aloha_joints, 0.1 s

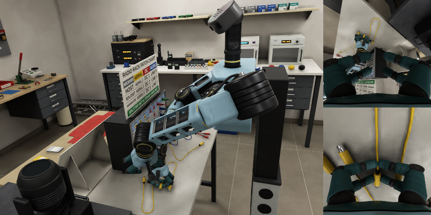R joints 62 -17 -116 54 76 -62 -108, 359 127 791, 0 0 -100, -99 -15 0, 0, tips 19 -6 108, 19 8 108, -19 13 108, -19 -12 108. L joints 44 130 -66 134 -43 42 22, 315 364 1085, 34 -43 -84, 79 61 1, 21, tips 19 18 109, 19 -19 109, -19 -19 109, -19 19 109. Torso joints 802. Base. Camera -38 997 1607, 35 -85 -38, -93 -35 -8
[0.768, 2.276, -1.152, 2.344, -0.754, 0.731, 0.391, 0.19, 0.019, 0.018, 0.109, 0.019, -0.019, 0.109, -0.019, -0.019, 0.109, -0.019, 0.019, 0.109, 1.087, -0.302, -2.024, 0.944, 1.332, -1.080, -1.877, 0.00, 0.019, -0.006, 0.108, 0.019, 0.008, 0.108, -0.019, 0.013, 0.108, -0.019, -0.012, 0.108, 0.802, 0.000, 0.000, 0.000]

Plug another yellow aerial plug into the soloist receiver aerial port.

[0.769, 2.277, -1.151, 2.344, -0.753, 0.732, 0.392, 0.18, 0.019, 0.018, 0.109, 0.019, -0.019, 0.109, -0.019, -0.018, 0.109, -0.019, 0.019, 0.109, 1.096, -0.291, -2.020, 0.967, 1.331, -1.082, -1.867, 0.00, 0.019, 0.001, 0.103, 0.019, -0.003, 0.100, -0.019, 0.002, 0.101, -0.019, -0.001, 0.101, 0.802, 0.000, 0.000, 0.000]
